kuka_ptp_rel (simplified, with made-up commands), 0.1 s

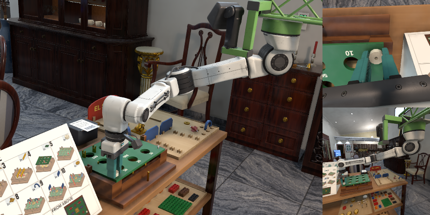R joints -31 73 -86 71 72 -88 93, 642 559 102, 0 0 -100, -15 99 0, 25. Torso joints 479. Base. Camera -3 1368 720, 48 -80 -35, -84 -54 8

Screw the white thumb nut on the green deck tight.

PTP_REL {A1 0.20, A2 -0.07, A3 0.03, A4 0.36, A5 -0.05, A6 -0.05, A7 0.11}
GRIP(37.2)
